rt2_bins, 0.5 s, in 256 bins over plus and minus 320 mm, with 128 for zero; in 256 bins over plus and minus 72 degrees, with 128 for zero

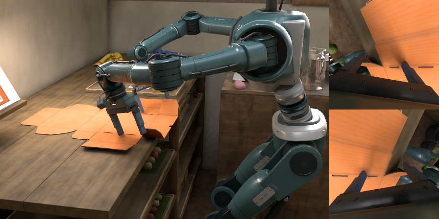R 445 -93 33, -35 4 -94, -81 -51 28, 103. L 449 225 32, -34 -4 -94, 82 -50 -28, 104. Base. Camera 32 1606 552, 21 -93 -30, -98 -22 1

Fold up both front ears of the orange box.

0 127 139 131 108 136 76 19 127 117 131 148 136 180 18 128 128 128
